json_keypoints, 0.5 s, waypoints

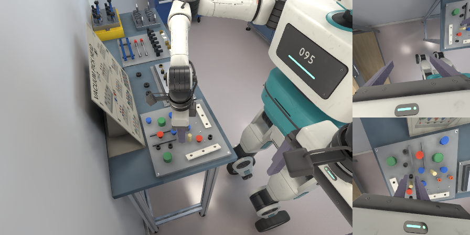R 450 -70 39, 0 0 -100, -34 -94 0, 26. L 339 274 249, 0 0 -100, 0 -100 0, 128. Base. Camera 568 323 653, -16 -60 -78, -95 30 -4
{"right": {"points": [450.4, -69.7, 158.8, 457.9, -48.3, 38.7, 442.0, -91.8, 38.9]}, "left": {"points": [339.3, 274.5, 369.2, 339.5, 200.5, 249.3, 339.4, 348.5, 249.2]}, "base": [0.0, 0.0, 0.000]}

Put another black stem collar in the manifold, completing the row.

{"right": {"points": [449.9, -69.7, 137.5, 457.4, -48.3, 17.5, 441.6, -91.7, 17.6]}, "base": [-0.2, 0.0, 0.000]}
